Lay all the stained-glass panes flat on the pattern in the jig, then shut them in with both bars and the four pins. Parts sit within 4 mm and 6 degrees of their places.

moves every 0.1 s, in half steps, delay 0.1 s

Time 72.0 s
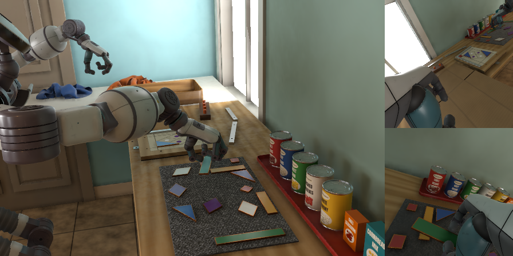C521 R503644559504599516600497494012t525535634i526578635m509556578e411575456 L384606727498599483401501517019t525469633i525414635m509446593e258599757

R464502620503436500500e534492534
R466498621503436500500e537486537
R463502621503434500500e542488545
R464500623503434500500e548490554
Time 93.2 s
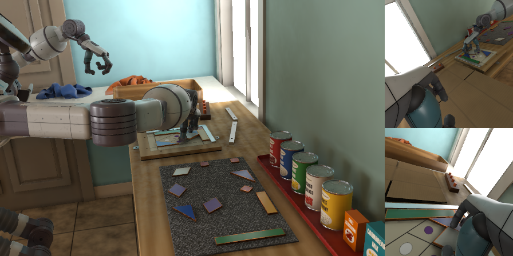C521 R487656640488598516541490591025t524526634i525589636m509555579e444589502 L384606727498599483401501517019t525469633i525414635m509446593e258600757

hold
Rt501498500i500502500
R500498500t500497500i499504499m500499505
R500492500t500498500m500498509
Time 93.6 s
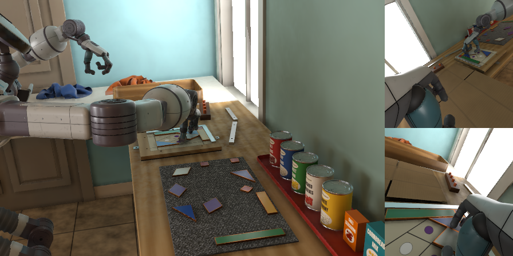C521 R487656640488598516541490591028t524525634i525590636m509555579e444589502 L384606727498599483401501517019t525469633i525414635m509446593e258600757

R500482497i500502499m500498509
R501470484500506500500m500500508
R504464465500516500500m500501506e485464467
R510472431499532501500e472458443
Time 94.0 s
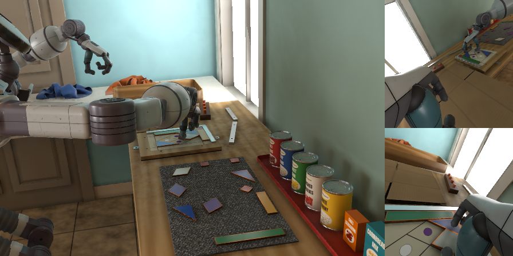C521 R488651638489598517544490589030t524523634i525593635m509554590e443585498 L385606727498599483401501517019t525469633i525414635m509446593e258600757

R513488400497544500500e459466422
R516498380497552500500e448474408
R518500373497556503500e445486411
R518498373497556503500e444500415
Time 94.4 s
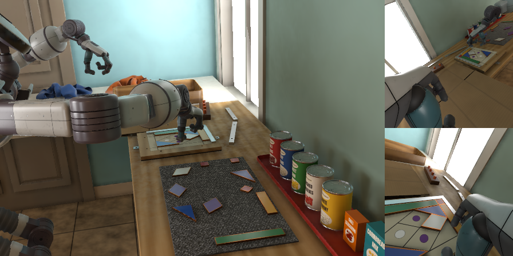C521 R491649616494598519571491570030t524523634i525593635m509554593e432579480 L384606727498598483401501517019t525469633i525414635m509446593e258599757

R516502374497556503500e444508421
R519500374497558503500e445508430
R519500374497558503500e445508433
R518500373497558503500e447506440
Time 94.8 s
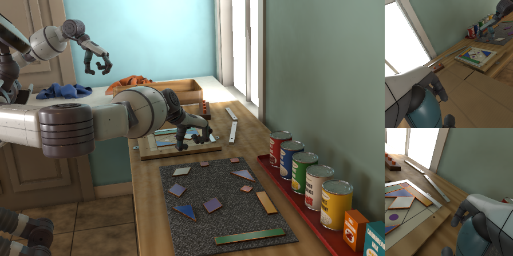C521 R495649590500598520593493535030t524523634i525593635m509554593e420581464 L384606727498598483401501517019t525469633i525414635m509446593e258600757

R518502373497558503500e451510450
R519500374497556503500e455508457
R519504374497556503500e458506460
R520502373497558503500e461506466
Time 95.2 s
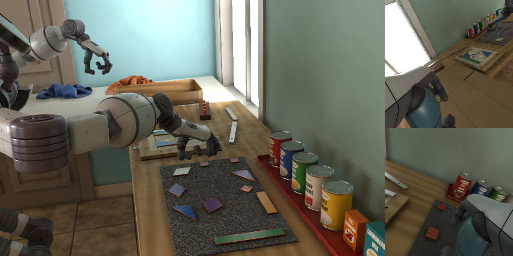C521 R499649563506598519600495494030t524523634i525593635m509554593e409583453 L384606727498599483401501517019t525469633i525414635m509446593e258600757

R519502374499558504500e466506472
R519500374499558504500
R519502374499558504500
R518506376499556504500
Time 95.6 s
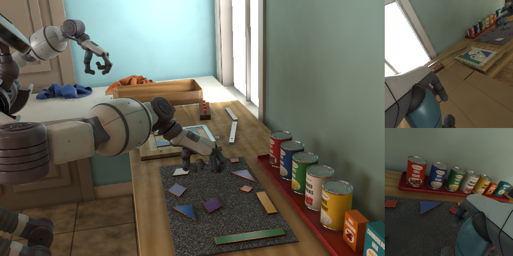C521 R503649536511598516589497454030t524523634i525593635m509554593e402585447 L384606727498599483401501517019t525469633i525414635m509446593e258600757

R517516384499554504500e486502489
R515532407497542503500
R510544436497530503500
R504542465497516503500
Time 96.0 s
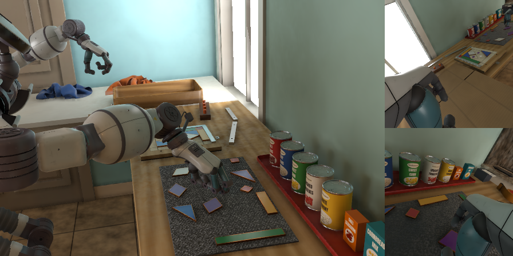C521 R506653514514598512568499427030t524523634i525593635m509554593e399587445 L384606727498599483401501517019t525469633i525414635m509446593e258600757

R503526489
R501512499
hold
hold
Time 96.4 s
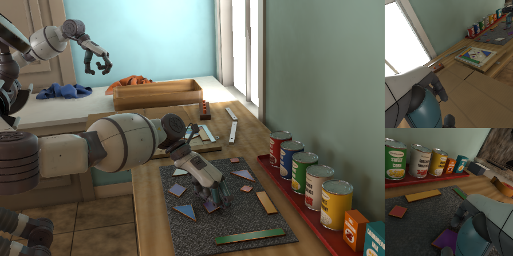C521 R507658511514598511565499424030t524523634i525593635m509554593e400588446 L384606727498599483401501517019t525469633i525414635m509446593e258600757

hold
R499506501500502500500
R499512501
R500510503
hold
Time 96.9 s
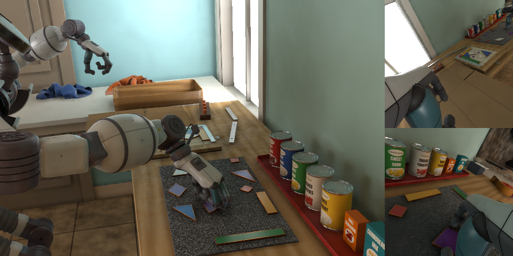C521 R507659511514598510564499423030t524523634i525593635m509554593e400588446 L384606727498599483401501517019t525469633i525414635m509446593e258600757

hold
hold
Rt500503499i500496500
Rt500505499i500495500
hold
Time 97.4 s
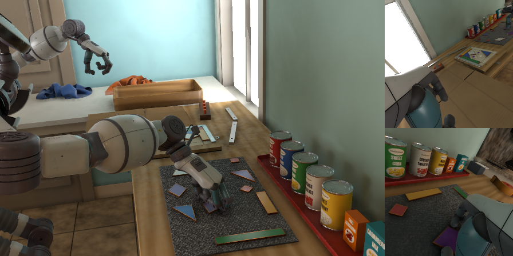C521 R507660511514598510564499423026t524526633i525590635m509554593e400588446 L384606727498599483401501517019t525469633i525414635m509446593e258600757

Rt500505500i501496500
Rt500502500i500498500
Rt500506498i501493498m500500497
Rt501510497i502489496m500499496
Rt501512497i502488496
R500496500i502487496m500500496
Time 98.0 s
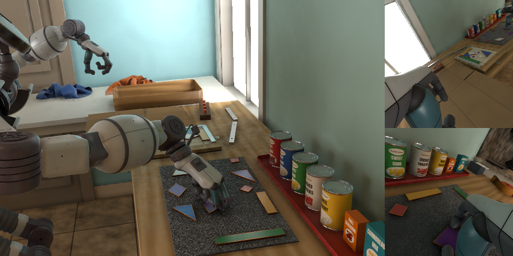C521 R507659511514598510564499423025t524527633i525589635m509554590e400588446 L384606727498599483401501517019t525469633i525414635m509446593e258600757

R500488500m500500496
R497472508500496500500t501513496m500500496
R494454523500490500500m500500496
R488450551500478500500e500484500
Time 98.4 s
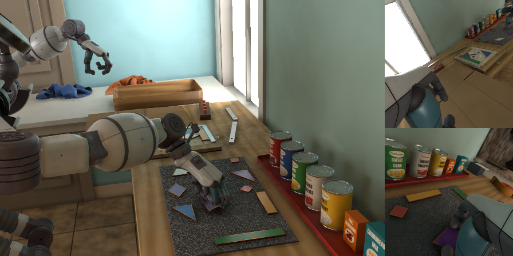C521 R506656513514598511566499425025t525526634i525589636m509554585e400587446 L385606727498599483401501517019t525469633i525414635m509446593e258600757

R480462585499464499500m500500496e508484506
R473480612499452499500e516486510
R470494626499446499500m500501497e520492514
R470498629501444499500e524494518
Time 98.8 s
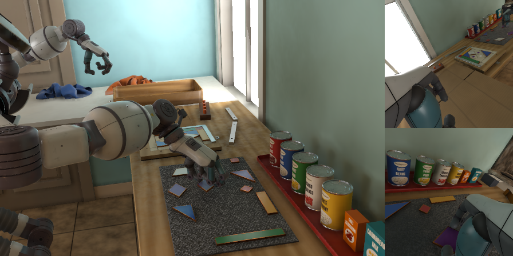C521 R502649532512599513584497446025t525526634i525589636m509554581e403584448 L384606727498599483401501517019t525469633i525414635m509446593e258600757

R468502630501442499500e530496524
R468500630501442499500e534496528
R468500630501442499500e539494534
R470502629503444500500e541490536
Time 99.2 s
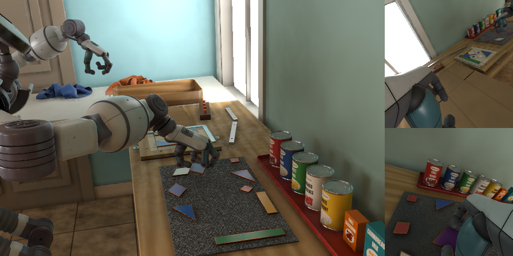C521 R495649559507599516599496484025t525526634i525589636m509555580e410583454 L384606727498599483401501517019t525469633i525414635m509446593e258600757

R470502631503444500500e546490544
R470500631503442500500e551488551
R470500631503442497500e551488554
R470500631504442499500e553492562
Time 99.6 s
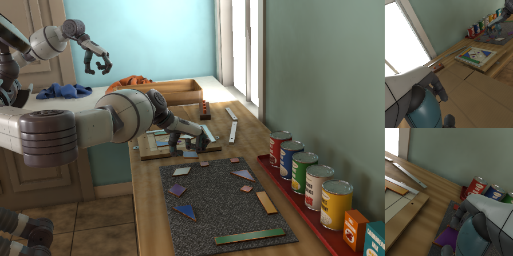C521 R488649586500599517597496526025t525526634i525589636m509555580e421580465 L384606727498599483401501517019t525469633i525414635m509446593e258600757

R470500631503444500500e555492567
R470500631503444500500e558494578
R470500631504444499500e556490585
R470502631504444499500e556496594
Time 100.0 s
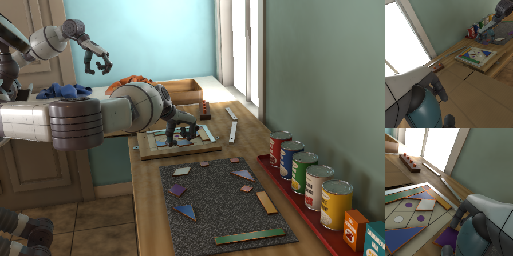C521 R481649614494599516578495562025t525526634i525589636m509555579e433578482 L384606727498599483401501517019t525469633i525414635m509446593e258600757

R471498630504444499500e553498599
R474504616503450500500e546508592
R480508593503460500500e536520577
R487520561504474501500e524526550
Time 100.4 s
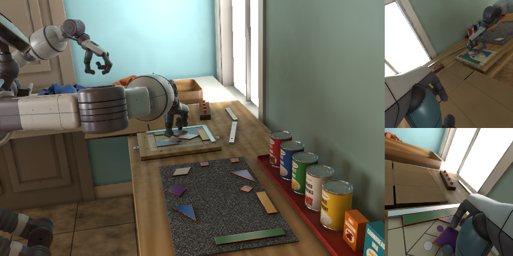C521 R475649639489599513549494587025t525526634i525589636m509555579e443579501 L384606727498599483401501517019t525469633i525414635m509446593e258599757

R496520530504488501500
R500514506
R499508499
hold
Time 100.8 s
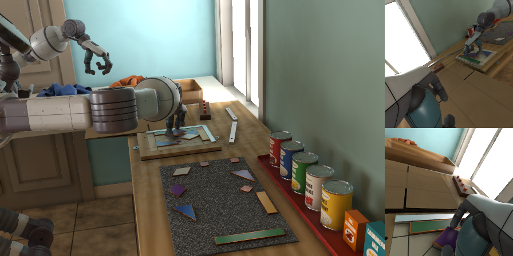C521 R474653645487598513542493591025t525526634i525589636m509555579e445581504 L385606727498599483401501517019t525469633i525414635m509446593e259600757

hold
hold
hold
hold
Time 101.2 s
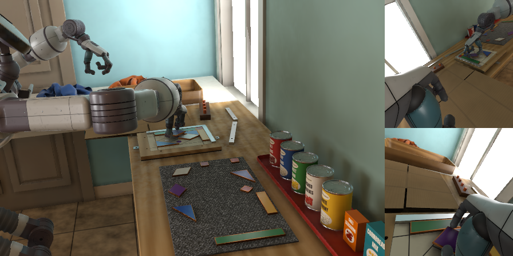C521 R474653645487598514542493591025t525526634i525589636m509555579e445582504 L384606727498599483401501517019t525469633i525414635m509446593e258600757

R501500499
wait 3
R500502500
R500506500500500497500
R500512500
R500514500500498497500
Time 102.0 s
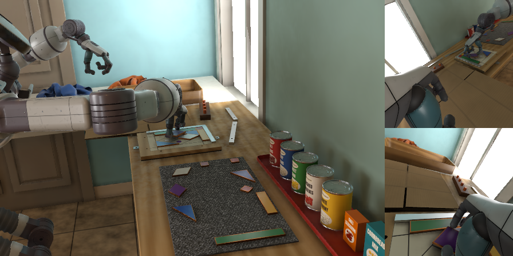C521 R474654645488598514542492591025t525526634i525589636m509555579e445582504 L384606727498599483401501517019t525469633i525414635m509446593e258600757

R503510500
R504504501501500499500
R504500501
R504500501
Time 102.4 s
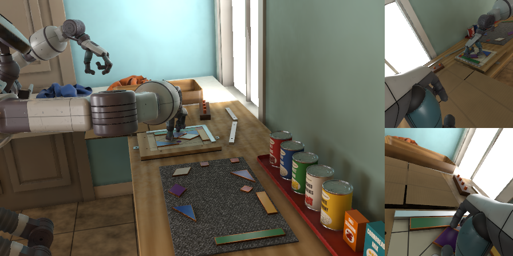C521 R474656645489598514541491591025t525526634i525589636m509555579e445583504 L384606727498599483401501517019t525469633i525414635m509446593e258600757

R504500501
hold
hold
hold
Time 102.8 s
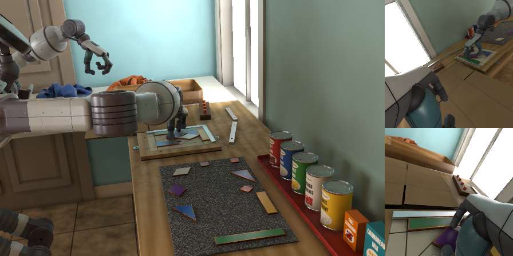C521 R475656645489598514541491591025t525526634i525589636m509555579e445583504 L384606727498599483401501517019t525469633i525414635m509446593e258600757

R500502500t500507498i501494498
Rt500500499i500499500
Rt500499500i500501500
hold
Rt500498501i500502500
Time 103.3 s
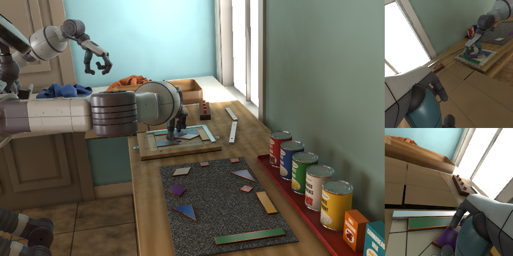C521 R475656645489598514541491591026t525526634i525589636m509555579e445583504 L384606727498599483401501517019t525469633i525414635m509446593e258600757

Rt500497501i500503500m500499504
R500492500t500498500m500500507
R500482497i499502499m500500507
R501470484500496500500m500500508
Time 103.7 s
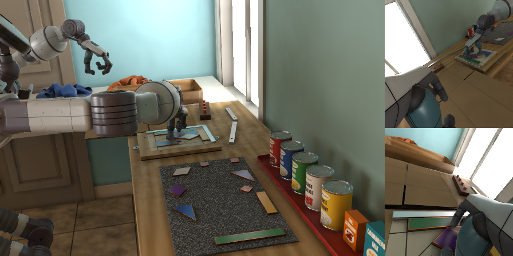C521 R475654645489598514541491591030t525523634i525592636m509555586e445583504 L384606727498599483401501517019t525469633i525414635m509446593e258600757

R503464463499492501500m500500507e487490470
R507472428499486501500e478504446
R509486398497478503500e468518425
R512500378497474503500e461532415
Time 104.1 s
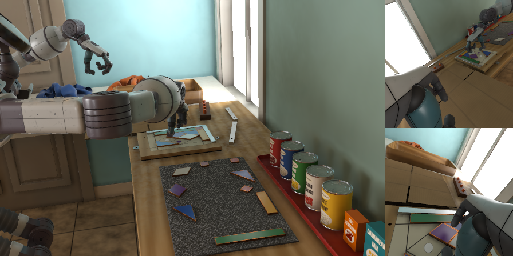C521 R476649631488599512532493595030t525523634i524593635m509555592e440583493 L384606727498598483401501517019t525469633i525414635m509446593e258600757

R515500373497474503500e458534418
R512504370496472504500e458528426
R512502370494472503500e461522438
R512500370494472503500e462516445
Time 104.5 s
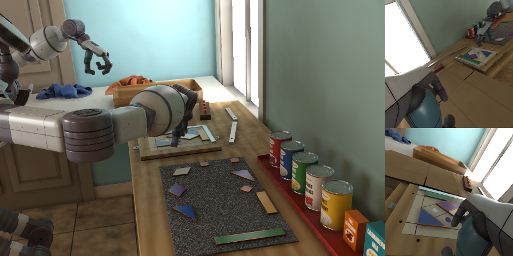C521 R478649604485599507513495599030t525523634i524593635m509555592e431589477 L384606727498599483401501517019t525469633i525414635m509446593e258600757

R512502370494472503500e461512446
R512506373494472503500e466510457
R510516380494474503500e469510463
R509530404496480501500
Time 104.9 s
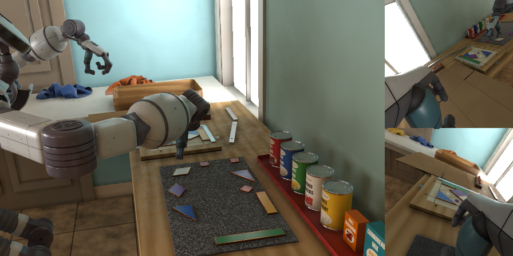C521 R481650578484599501493497600030t525523634i524593635m509555592e423592466 L384606727498599483401501517019t525469633i525414635m509446593e258599757

R506548432496486501500
R504542465496492501500
R501528487
hold
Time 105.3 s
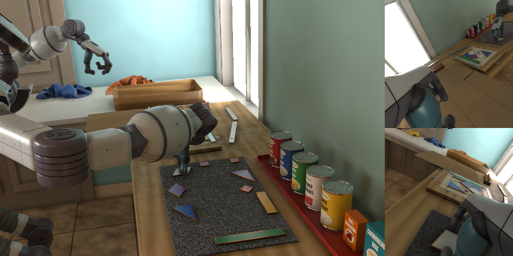C521 R482658568483599499487499599030t525523634i524593635m509555592e421595464 L385606727498599483401501517019t525469633i525414635m509446593e258600757

R500504500
hold
hold
R500508500
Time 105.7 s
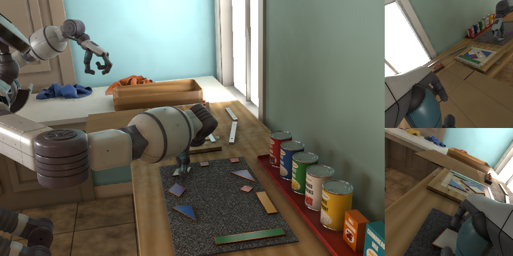C521 R481658568483599498487499599030t525523634i524593635m509555592e421595464 L384606727498599483401501517019t525469633i525414635m509446593e258599757

R499512501
R499510501
R500504500501498501500
hold
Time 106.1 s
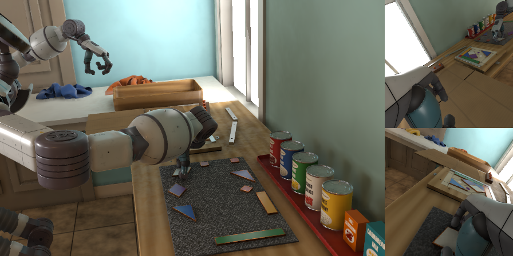C521 R481660568483598499486499599030t525523634i524593635m509555592e421596464 L384606727498599483401501517019t525469633i525414635m509446593e258599757

hold
Rt499502499i500498500
Rt499505499i500495500
Ri501495500
Rt500502500i501495500
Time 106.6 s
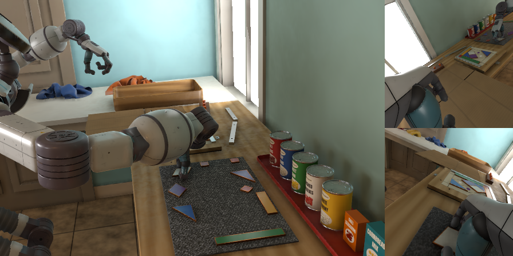C521 R481660568482598499486499599026t524526633i525590635m509555592e421596464 L384606727498599483401501517019t525469633i525414635m509446593e258599757

Ri500498500
Rt501506498i501494498m500500497
Rt501511497i501490496m500499496
Rt501512497i502489496
R500500500t501513497i502488496m500500496
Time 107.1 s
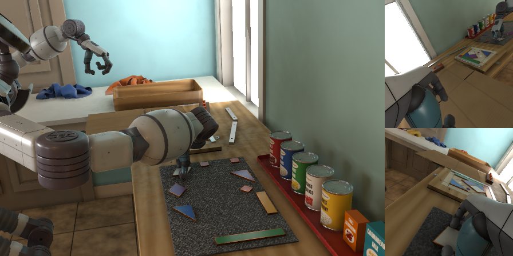C521 R481660568483598499486499599025t524526633i525589635m509554589e421596464 L384606727498599483401501517019t525469633i525414635m509446593e258599757

R500494500m500500496
R500486503t501513496m500500496
R499468510500502500500m500500496e501482501
R493454524500506500500
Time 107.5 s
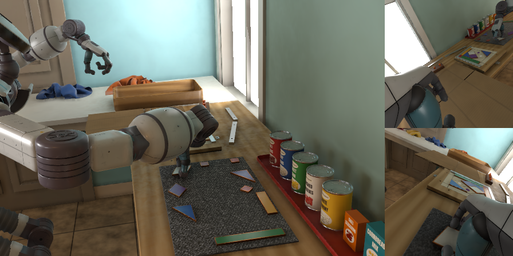C521 R481657569482598499486499599025t524527634i525589635m509554584e421595464 L385606727498599483401501517019t525469633i525414635m509446593e258599757

R486452554499514499500m500500496
R480468582500520500500e518482521
R476482603500524500500m500501497e524482527
R474494613500528500500e530486535
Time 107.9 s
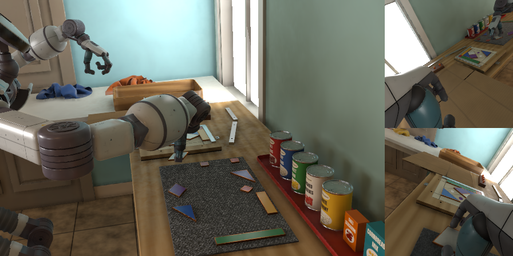C521 R478649584483598500499500600025t524527634i525589635m509554580e425590468 L384606727498599483401501517019t525469633i525414635m509446593e258599757

R470500617500528500500e532486541
R470498617501528499500e535478550
R468500619501528499500e537478554
R468500619501528499500e539476562
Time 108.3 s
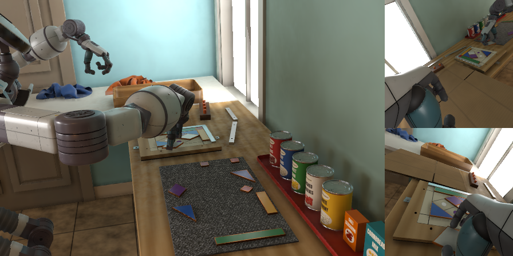C521 R471649609483598503520500598025t524527634i525589635m509555579e432586479 L384606727498599483401501517019t525469633i525414635m509446593e258599757

R471500616501528499500e539472568
R473502609503526497500e536470571
R477508588503522497500e528474560
R483514559503516500500e520484545
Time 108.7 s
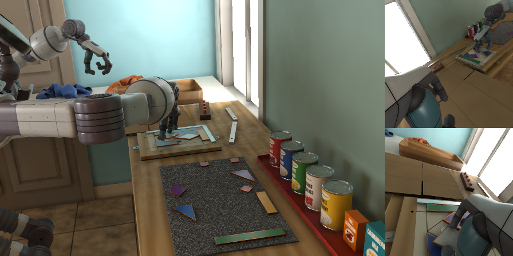C521 R466650631484599506537500593025t524527634i525589635m509555579e440580493 L384606727498599483401501517019t525469633i525414635m509446593e258600757

R493518530e511498526
R499520510501502499500e506508511
hold
hold
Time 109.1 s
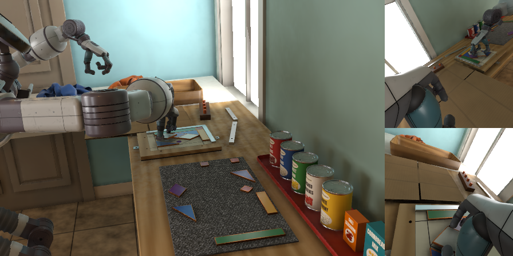C521 R465653635485599508541499591025t524527634i525589635m509555579e442580497 L385606727498599483401501517019t525469633i525414635m509446593e258600757

hold
R500500500
R500502500
R500504500
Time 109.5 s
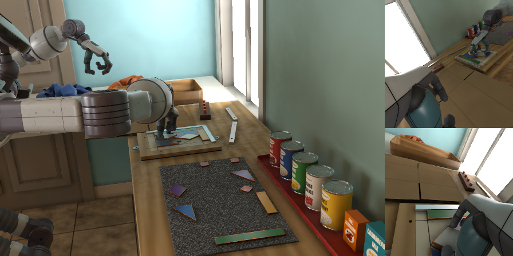C521 R465653635485599508540499591025t524527634i525589635m509555579e442580497 L384606727498599483401501517019t525469633i525414635m509446593e258600757

R499508499500502500500
R497510500
R499510501500502503500
hold
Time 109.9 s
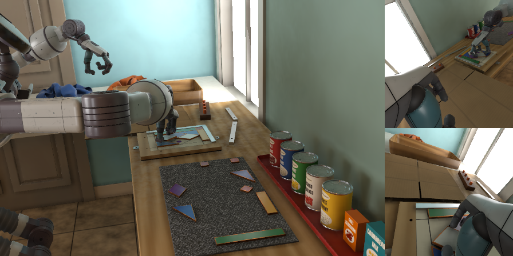C521 R465655635484598508542499591025t524527634i525589635m509555579e442581497 L384606727498599483401501517019t525469633i525414635m509446593e258600757

R504502501500500500500
hold
hold
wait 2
Rt500510497i501491497
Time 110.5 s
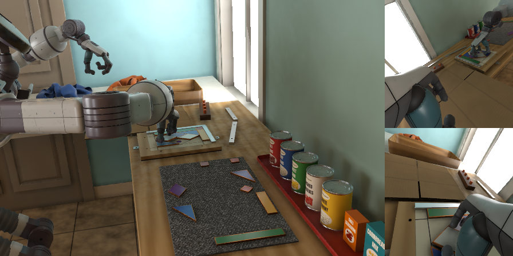C521 R465656636484598508542499591025t524527634i525589635m509555579e442582497 L384606727498599483401501517019t525469633i525414635m509446593e258600757

R500502500t500503499i500497499
Rt500499500i500501500
hold
Rt500498500i500501500
R500500500t500498500i500502500
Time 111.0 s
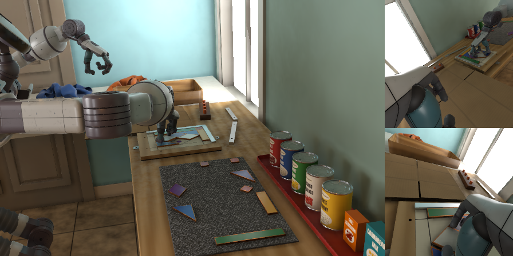C521 R465656636484598508542499591026t524526634i525590635m509555579e442582497 L384606727498599483401501517019t525469633i525414635m509446593e258600757

R500492500t500497500i500503500
R500484497t500497500
R503472486500506500500t500498500m500499504
R506464466500516500500m500499508
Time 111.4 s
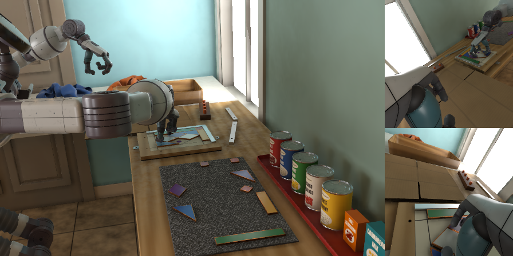C521 R465653635484598508542499591030t524523634i525593635m509555579e441580496 L384606727498599483401501517019t525469633i525414635m509446593e258600757

R510472434500530500500t500501500i499500500m500498509e466478438
R513488402500544500500m500500508e451482414
R516498383500552500500m500501506e441492401
R518500376500556500500e435504404
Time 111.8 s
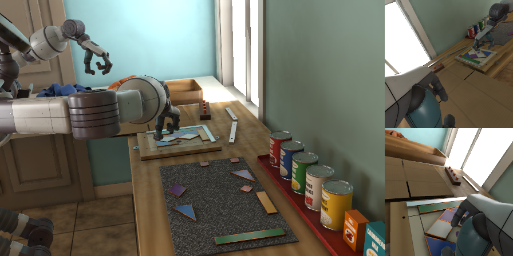C521 R468649620487598512563499577029t524524634i524593635m509554590e431577479 L384606727498598483401501517019t525469633i525414635m509446593e258600757

R518498376500558500500e433512406
R518500376497558500500e432516415
R518502376497556500500e432516423
R518502376497556500500e434516430
